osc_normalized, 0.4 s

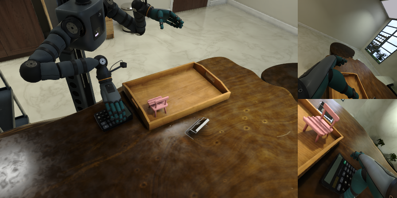R 338 -336 41, -5 -8 -100, 76 -65 1, 96, tips 15 -32 111, 21 125 111, 3 126 112, -12 126 109, -29 120 90. L 479 102 277, 67 -67 -33, -71 -71 0, 96, tips 15 12 123, 21 -106 124, 4 -106 125, -13 -107 122, -28 -104 102. Camera 676 -915 736, -21 69 -69, 95 31 1

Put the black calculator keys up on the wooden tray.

[-0.013, -0.008, -0.169, 0.000, 0.000, 0.000, -1.00, 0.001, 0.034, 0.020, 0.000, -0.048, 0.032, 0.002, -0.049, 0.035, 0.000, -0.048, 0.035, 0.009, -0.049, 0.045, 0.000, 0.000, 0.000, 0.000, 0.000, 0.000, -1.00, 0.000, 0.000, 0.000, 0.000, 0.000, 0.000, 0.000, 0.000, 0.000, 0.000, 0.000, 0.000, 0.000, 0.000, 0.000]
